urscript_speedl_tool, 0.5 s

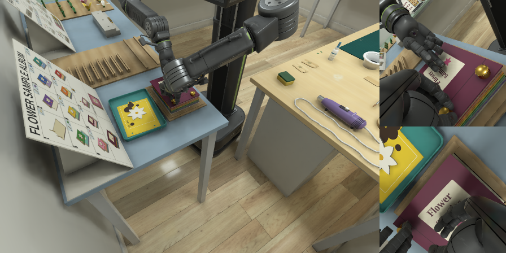R -55 482 629, 49 21 -85, -11 98 18, 18, tips 13 24 104, 20 55 105, 6 54 105, -8 34 56, -18 33 50. L -50 509 546, 0 100 -1, 37 -1 -93, 6, tips 17 -30 104, 20 -46 105, 5 -52 105, -9 -36 47, -18 -35 43. Base. Camera 1368, 1 77 64, 100 -1 0

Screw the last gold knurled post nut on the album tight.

speedl(in_tool([0.001, 0.000, 0.000, 0.00, 0.00, 0.00]), a=5) # right
rq_move(186) # right
set_thumb([0.000, 0.000, 0.000]) # right
set_index([0.000, 0.000, 0.000]) # right
set_middle([0.000, 0.000, 0.000]) # right
set_ring([0.000, 0.000, 0.000]) # right
set_little([0.000, 0.000, 0.000]) # right
speedl(in_tool([0.001, 0.001, -0.001, -0.01, 0.01, -0.71]), a=5) # left
rq_move(217) # left
set_thumb([0.011, 0.023, 0.006]) # left
set_index([0.003, -0.015, 0.003]) # left
set_middle([0.000, -0.014, 0.003]) # left
set_ring([0.000, 0.000, 0.000]) # left
set_little([0.000, 0.000, 0.000]) # left
set_base([0.000, 0.000, 0.000])
